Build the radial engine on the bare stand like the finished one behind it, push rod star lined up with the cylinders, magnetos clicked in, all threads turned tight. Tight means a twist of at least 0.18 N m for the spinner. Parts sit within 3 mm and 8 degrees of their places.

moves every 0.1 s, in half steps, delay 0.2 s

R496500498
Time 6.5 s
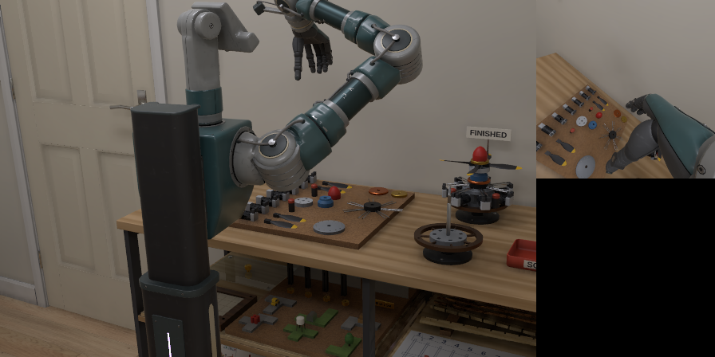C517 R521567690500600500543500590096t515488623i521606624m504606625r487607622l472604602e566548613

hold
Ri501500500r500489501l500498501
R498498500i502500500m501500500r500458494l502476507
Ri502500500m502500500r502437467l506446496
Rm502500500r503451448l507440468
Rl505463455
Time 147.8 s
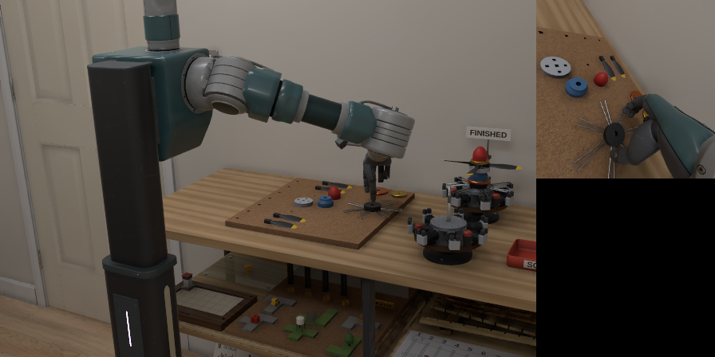C517 R564655705499600499504501600068t515505624i524588626m506588625r490540566l478539560e559587602

hold
R500514498504504500500t500505501i500499500m500497500
R500528498506506502500t500507501i500496500m500495500
R500534498t500506500m500495500
R498526500i500496500m500495500
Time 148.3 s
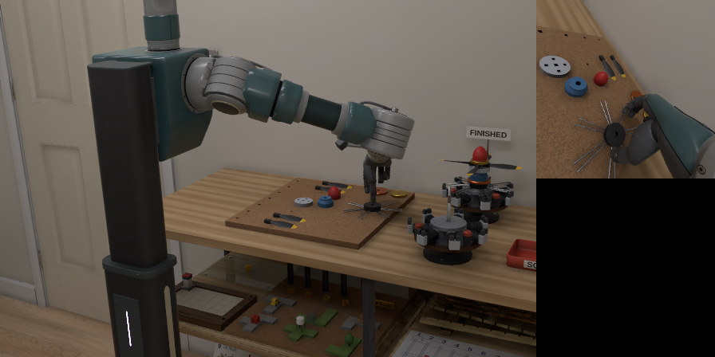C517 R565656706499600500505500600066t515506624i524588626m506587625r490540566l478539560e558588602

R496518498t500503500i500496500m500495500e498504504
R496510500t500504500i500496500m500495500e500498504
R498504500i500496500m500495500
R496504500t500499500i500495500m500495500
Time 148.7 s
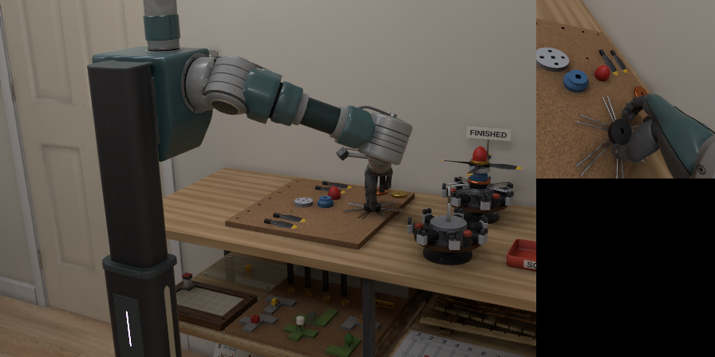C517 R565663705498600502506499600054t515513624i524583626m506581625r490540566l478539560e557590602

Ri500495500m500495500
Ri500494500m500495500
Ri500494500m500495500
Ri500494500m500495500
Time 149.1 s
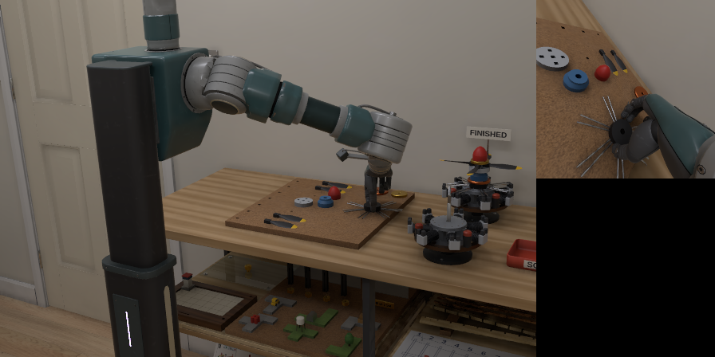C517 R565663706498600502507498600049t515513625i524578626m506576625r490540566l478539560e557590603

Ri500494500m500495500
Ri500493500m500495500
Rt500506500i500497499m500499500
Rt501515498i499495498m500496498r500500498l501500498
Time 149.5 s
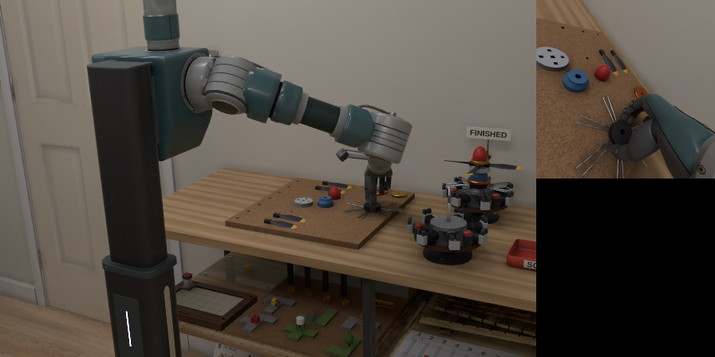C517 R565663706498600502507498600044t515512625i524571626m506571625r490540566l478539560e557590603

Rt502523496i499492497m500493497r500500497
R496502496t502524496i498490497m500491497r500500497l501501497
R496490498t502523496i498487497m499489497r500500497
R498476496r500500497l501500498
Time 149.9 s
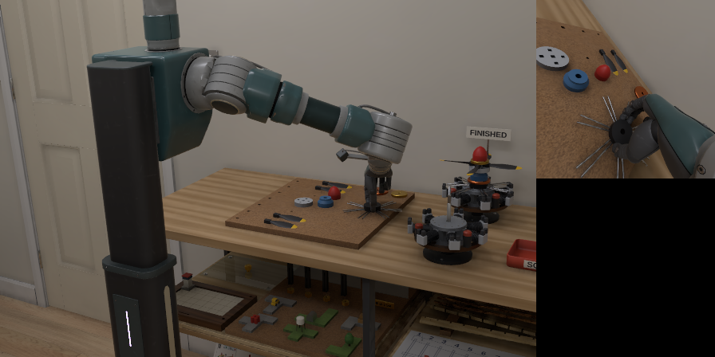C517 R565663706498600502507498600041t515514624i524569625m506570624r490540564l479539558e557590603

R505454486500504500500m500489497r500500497l500500498
R510438471500506500500t501523496r500500497l500500498
R522430444500510498500
R534428420500514498500r500501497l500501498
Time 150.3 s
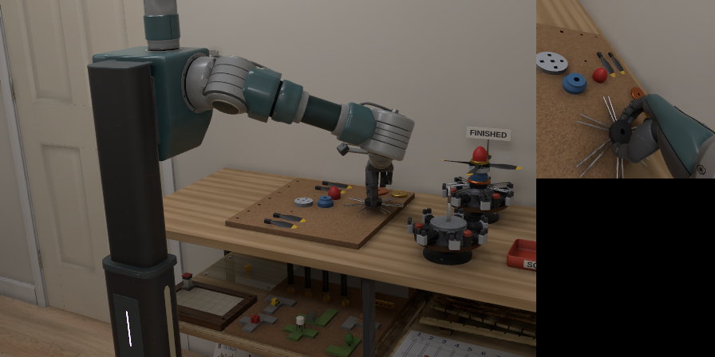C517 R566657704498600502508498600040t515514624i524569626m506569625r490540561l479540555e558588601

R543432403500518500500
R546436395498520500500
R548440391498522500500r500501499l500501498
R548442391498522500500
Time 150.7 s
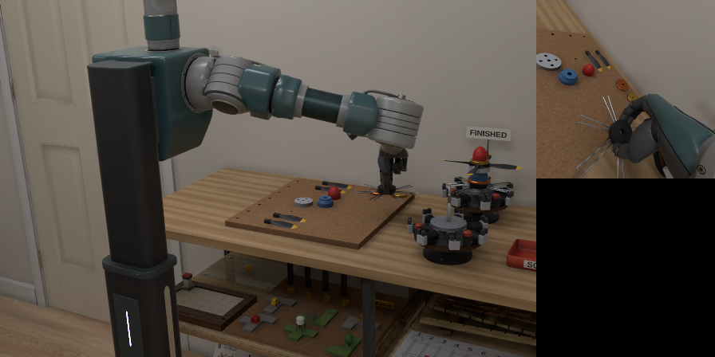C517 R574643687499600502518498598040t515514624i524569626m506569625r490541558l478541553e560578585

R548442391498522500500
R548442391498522500500r499501499
R549442389498520498500
R548442391498520498500
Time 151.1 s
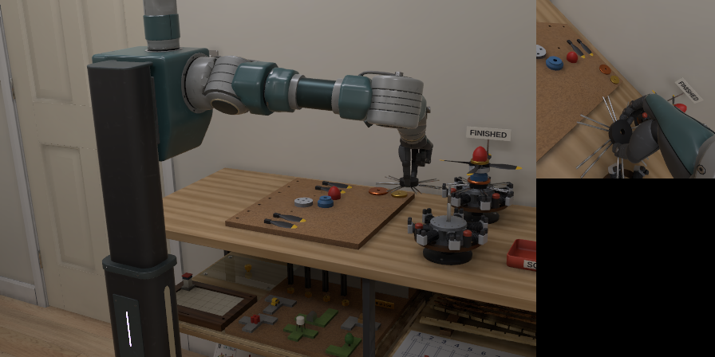C517 R584632665500600501534499594040t515514624i524569626m506569625r490542557l478542551e556563567

R544446399498518500500
R539454409500514500500e463460455
R534468422500510500500
R527484436498508500500
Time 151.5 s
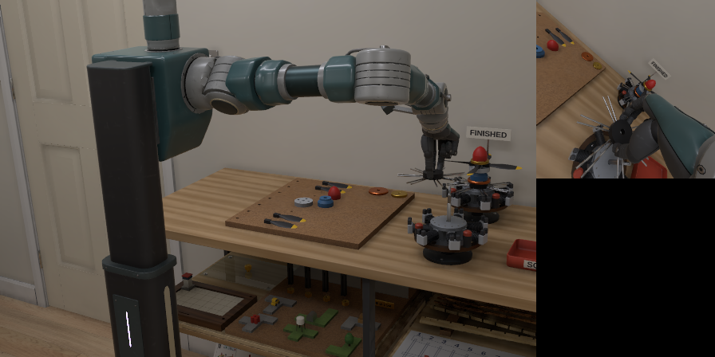C517 R594621643500600500546500589040t515514624i524569626m506569625r489542556l478542551e548549553

R515500461
R505512484
R498512498
R498506500
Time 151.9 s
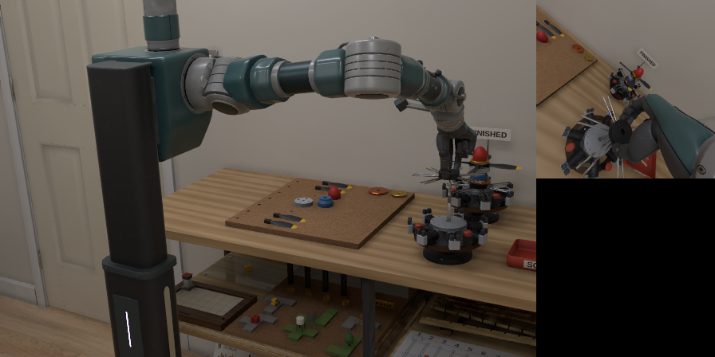C517 R600619632500600500550500587040t515514624i524569626m506569625r489542556l478542551e543545547

hold
hold
hold
hold
R496498502
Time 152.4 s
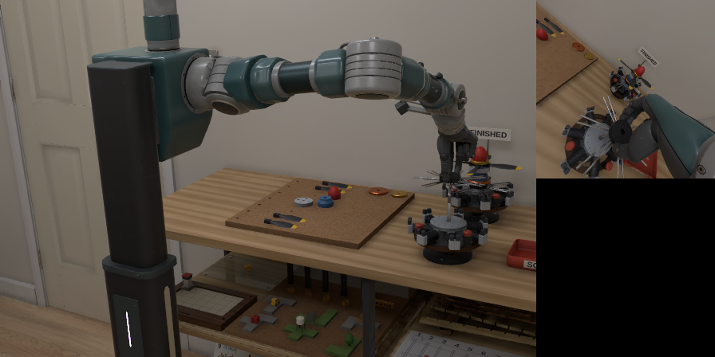C517 R600620632500600499550500587040t515514624i524569626m506569625r489542556l478542551e543545548

R496498504
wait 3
R498506500502502500500
R498514500504502502500
R498516500
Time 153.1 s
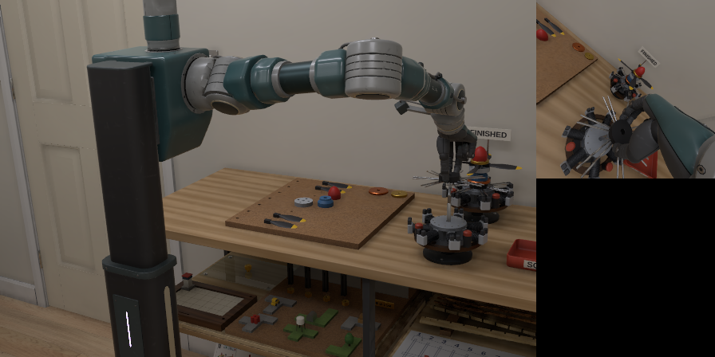C517 R600620632500600499550500587040t515514624i524569626m506569625r489542556l478542551e543545548

R498510500
R496508500
R496506500
R496506502
